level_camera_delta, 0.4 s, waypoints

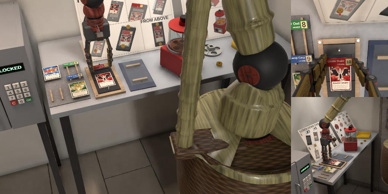R -180 722 1043, 1 100 0, 94 0 34, 62. Camera 775, 0 65 76, 100 0 0

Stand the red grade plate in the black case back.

R500502500500500500496
